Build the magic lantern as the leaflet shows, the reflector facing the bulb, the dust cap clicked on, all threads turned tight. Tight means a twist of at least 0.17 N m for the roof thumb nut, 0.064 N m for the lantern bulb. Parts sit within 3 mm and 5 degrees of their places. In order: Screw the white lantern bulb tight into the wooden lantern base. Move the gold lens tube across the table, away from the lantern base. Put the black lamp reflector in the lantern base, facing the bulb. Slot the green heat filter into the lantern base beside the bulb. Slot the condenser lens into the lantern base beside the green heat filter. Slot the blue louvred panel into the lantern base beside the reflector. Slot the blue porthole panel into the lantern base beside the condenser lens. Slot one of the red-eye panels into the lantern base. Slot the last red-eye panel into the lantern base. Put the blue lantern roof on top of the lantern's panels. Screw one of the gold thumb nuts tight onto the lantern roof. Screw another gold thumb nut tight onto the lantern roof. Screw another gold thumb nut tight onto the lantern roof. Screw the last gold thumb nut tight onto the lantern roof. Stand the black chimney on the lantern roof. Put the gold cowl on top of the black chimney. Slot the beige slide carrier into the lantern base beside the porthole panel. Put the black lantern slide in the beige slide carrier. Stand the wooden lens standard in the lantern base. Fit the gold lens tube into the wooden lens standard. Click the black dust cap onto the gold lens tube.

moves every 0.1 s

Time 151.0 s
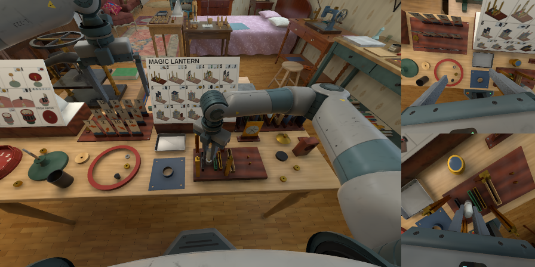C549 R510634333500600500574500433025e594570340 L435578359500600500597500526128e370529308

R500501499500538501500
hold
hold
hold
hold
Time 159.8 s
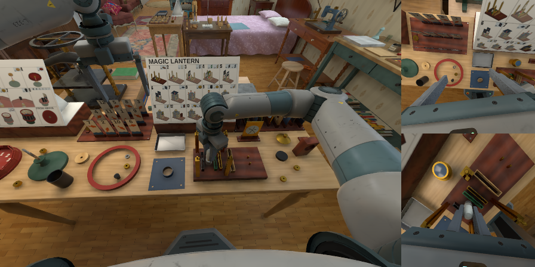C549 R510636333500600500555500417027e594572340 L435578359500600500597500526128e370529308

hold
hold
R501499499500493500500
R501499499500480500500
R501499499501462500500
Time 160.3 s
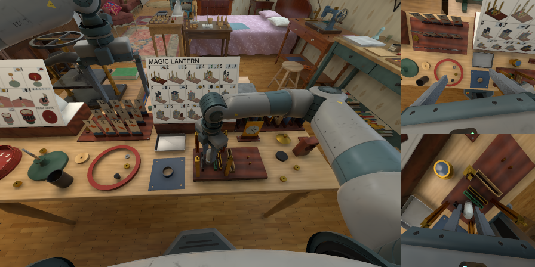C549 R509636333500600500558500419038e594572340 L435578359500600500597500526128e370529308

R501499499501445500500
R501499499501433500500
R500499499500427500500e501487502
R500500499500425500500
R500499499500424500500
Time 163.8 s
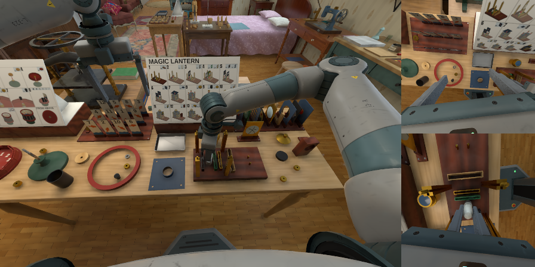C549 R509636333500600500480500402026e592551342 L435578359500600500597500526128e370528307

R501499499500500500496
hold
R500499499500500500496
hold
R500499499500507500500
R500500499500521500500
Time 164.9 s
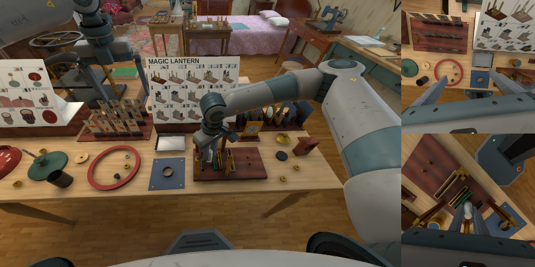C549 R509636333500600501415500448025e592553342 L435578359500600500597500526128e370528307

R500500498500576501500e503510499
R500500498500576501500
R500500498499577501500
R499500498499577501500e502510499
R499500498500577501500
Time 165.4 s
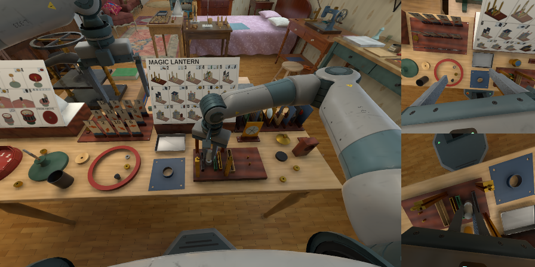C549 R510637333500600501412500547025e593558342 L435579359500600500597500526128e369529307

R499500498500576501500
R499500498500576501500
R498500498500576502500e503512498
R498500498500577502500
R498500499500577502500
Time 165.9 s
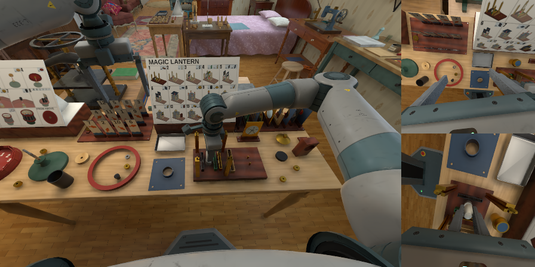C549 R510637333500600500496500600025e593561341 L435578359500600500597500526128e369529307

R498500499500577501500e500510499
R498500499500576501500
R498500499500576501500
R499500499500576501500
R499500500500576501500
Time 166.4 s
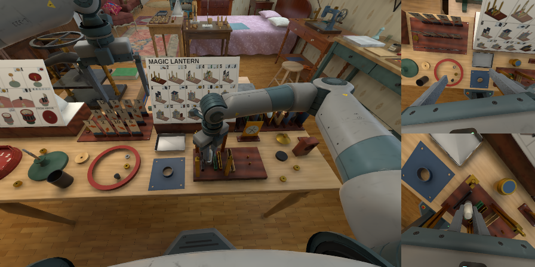C549 R510636333500600500584500554025e594565341 L435578359500600500597500526128e370528308

R499500500500577501500e500511498
R499500500500577501500
R499500500500577501500
R499500500500576501500
R499500500500571501500
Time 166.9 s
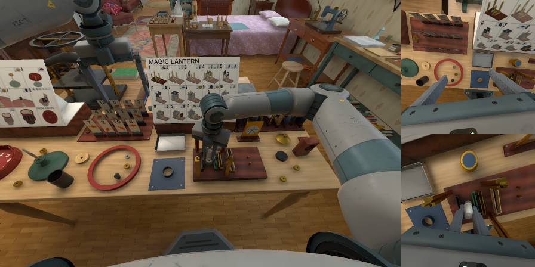C549 R510637333500600500593500464025e594570340 L435578359500600500597500526128e370528308

R499500500500563501500
R500500500500547501500e500507498
R500500500500529501500
hold
hold
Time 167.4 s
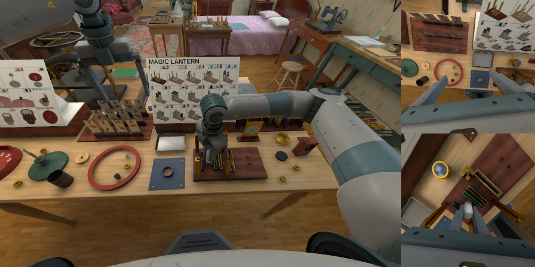C549 R509637333500600500555500417025e594573340 L436578359500600500597500526128e370529308

hold
hold
hold
R500500499500499500513
hold
R500499499
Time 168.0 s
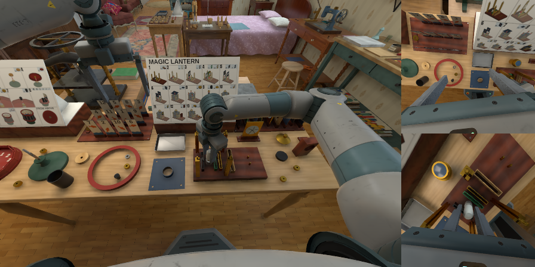C549 R509637333500600500555500417038e594573339 L435578359500600500597500526128e370529308

hold
R500499499501493501500
R500499499501480500500
R501499499501463500500
R501499499500446500500
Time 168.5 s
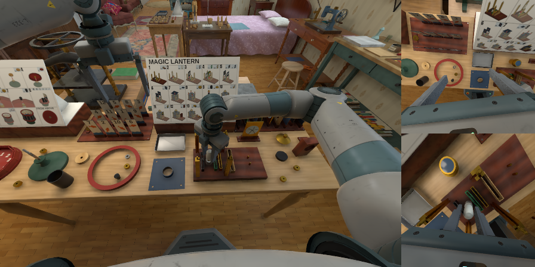C549 R509637333500600501574501432038e594572340 L435578359500600500597500526128e370528307

R501499499500435500500
R501499499500429500500e500488502
R500499499501427500500
R500499499501426500500
R500499499501426500500
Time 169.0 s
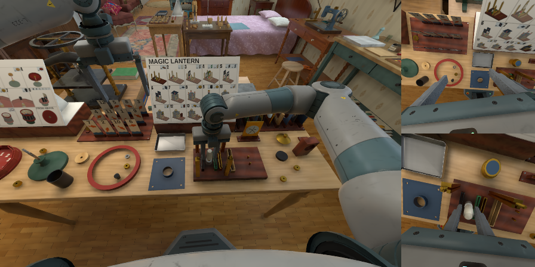C549 R509637333499600501599500512038e594568340 L435578359500600500597500526128e370528307

R501499499500426500500e499489501
R501499499500426499500
R501499499500426500500
R500500499500426500500e499488502
R500499499500426500500
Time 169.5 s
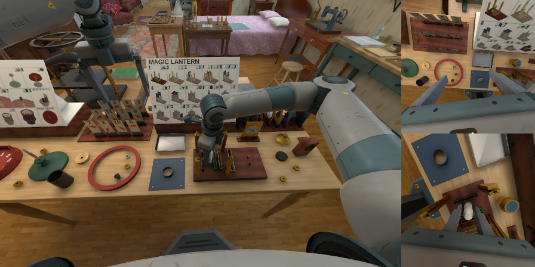C549 R509637333500600500534500594038e594564341 L435578359500600500597500526128e370528308

R500499499501426500500
R500498499501426500500
R501499499501426500500
R501500499500426500500e498489501
R501499499500425499500
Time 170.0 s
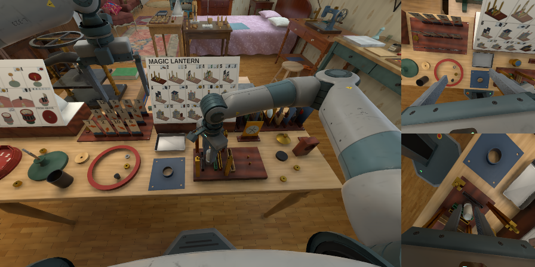C549 R509636333499600500438499579038e593559341 L435578359500600500597500526128e370528307

R501499499500425499500
R500499499500430500500
R500499499500439500500
R501499499500455500500
R501500499501473500500
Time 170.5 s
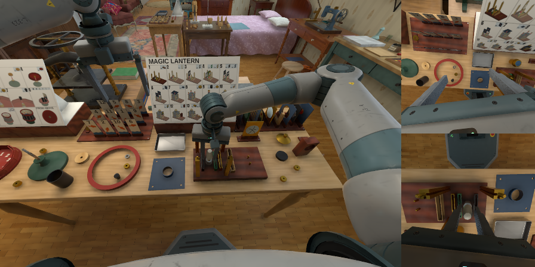C549 R509636333499600500401499511038e593556342 L436578359500600500597500526128e370528307

hold
hold
R501499499500499500496
hold
R501499499500500500496
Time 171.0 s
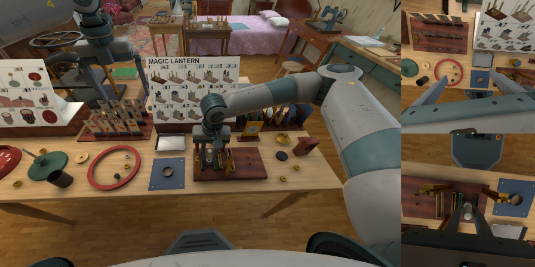C549 R509636333499600500400499500030e593556342 L436578359500600500597500526128e370528307

hold
R500499499500500500496
hold
R500499499500500500496
hold
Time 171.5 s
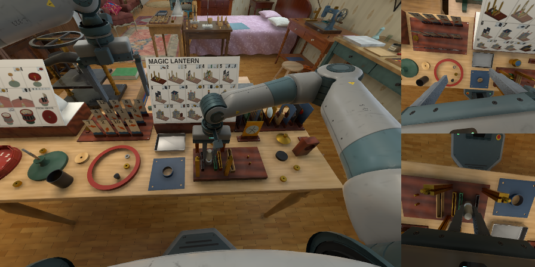C549 R509636333500600500400500500025e593556342 L435578359500600500597500526128e370528307

hold
hold
R499499499500507500496
R499499499500520500500
R499499499500537501500e500504499
R499499499500554501500 Le501502502
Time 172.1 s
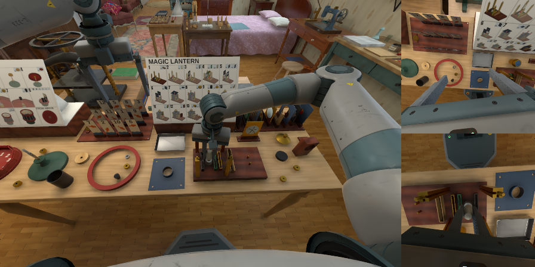C549 R509637333500600500401500517025e593557342 L435578359500600500597500526128e370528307

R499499499500565501500e503507499
R499499499500571501500
R499499499500574501500
R499499499500575501500e502510499
R499499499500575501500
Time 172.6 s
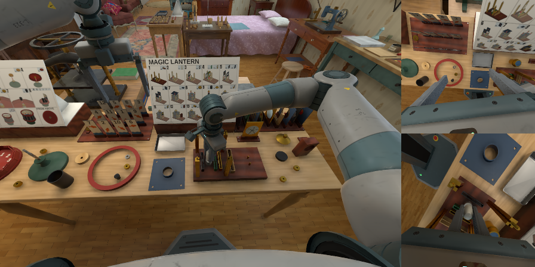C549 R509637333500600500463500593025e593560342 L435578359500600500597500526128e369529308

R499499499500575501500
R499499499500575501500
R499499499500575502500e503512497
R499499499500575501500
R499499499500575501500
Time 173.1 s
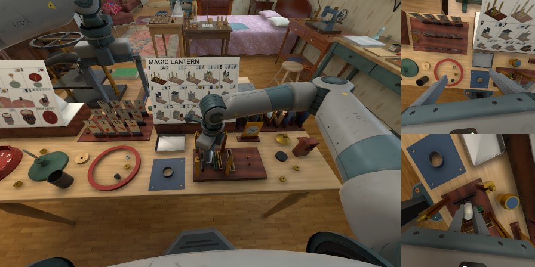C549 R509638333500600500559500581025e593565341 L436579359500600500597500526128e369529308

R500499499500575501500e501511498
R500499499500575501500
R500499498500575501500
R500499498500575501500
R499500498499576501500e500512498
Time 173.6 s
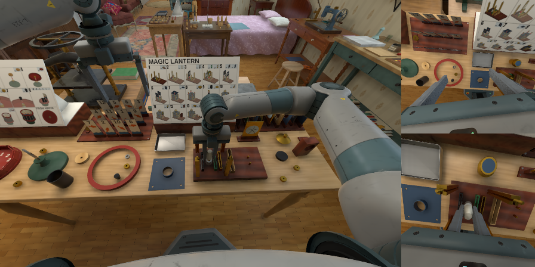C549 R510637333500600501600500493026e594569340 L435578359500600500597500526128e370529308

R499500498499576501500
R499500498499571501500
R499500499499562501500
R499500499500546501500
R500499499500528501500
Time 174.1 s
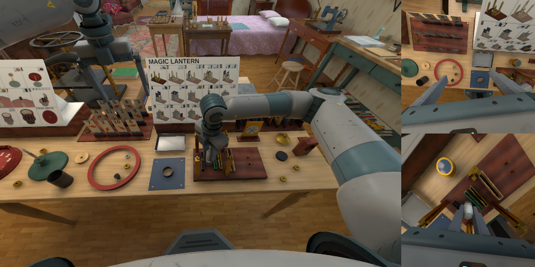C549 R509637333500600500562500421026e594573340 L435578359500600500597500526128e370529308

hold
hold
R500499500
hold
hold
R500499500501501500513
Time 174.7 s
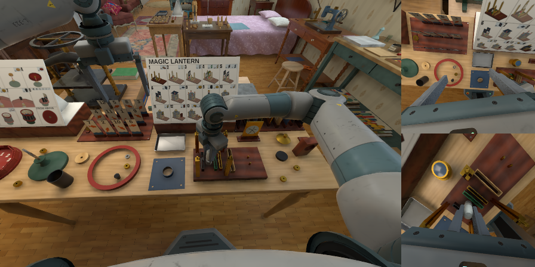C549 R509637333500600500556500417025e594574339 L435578359500600500597500526128e370529308

hold
hold
R501500499500500500500
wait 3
R500499499
hold
R500491499
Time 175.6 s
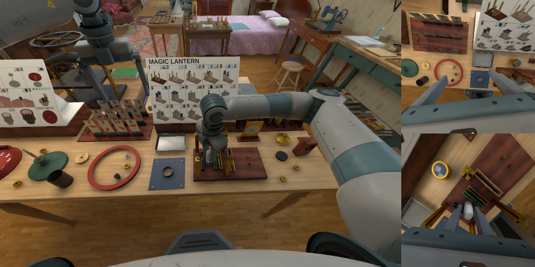C549 R509637333500600500555500417038e594574339 L436578359500600500597500526128e370529308

R500477499
R501458499500499500500e500473505
R501441500500498500500e499460507
R503432506500490500500
R504432515500478500500
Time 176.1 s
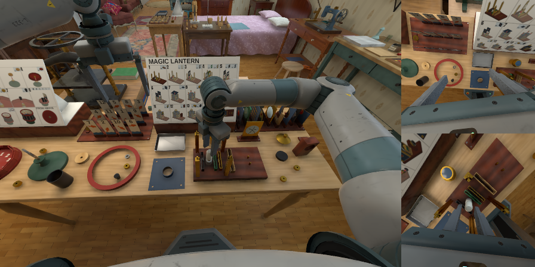C549 R509621334499600501558501418038e594563341 L435578359500600500597500526128e370529308

R507441525500464500500
R509457533500454500500
R511474537500448499500e509473497
R511487540500445499500e509479497
R511496541501444500534
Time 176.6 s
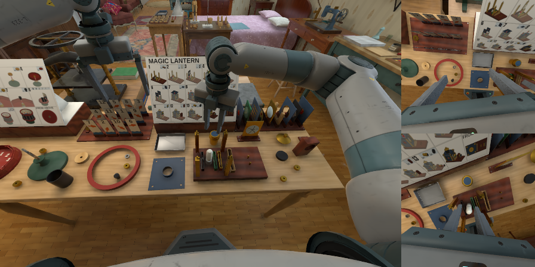C549 R512605345500600500590500457038e596550341 L436577359500600500597500526128e370528308

R511504541501443500500
R511516540501444500500
R511530540501445500500
R509545534501453500500
R507557525501465500500
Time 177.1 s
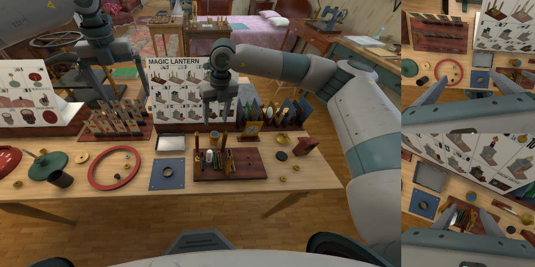C549 R516613362500600499593500537072e598555340 L435578359500600500597500526128e370529308

R505560514501479500500
R503555506
R501540501
R501523499
R500510499
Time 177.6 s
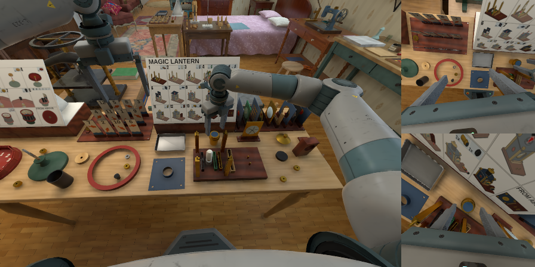C549 R517631366500600500585500553072e598566339 L435578358500600500597500526128e370529307

hold
hold
hold
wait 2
R501507498
R501514498
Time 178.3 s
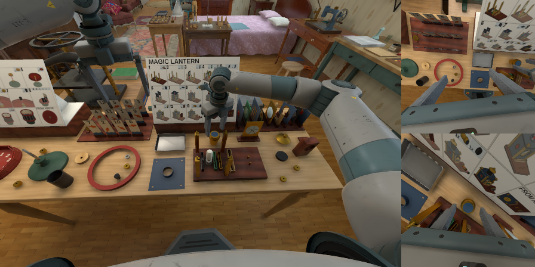C549 R517633366500600500585500553072e598566339 L435578359500600500597500526128e370529308

R501521497
R500521498
R500516498
hold
hold
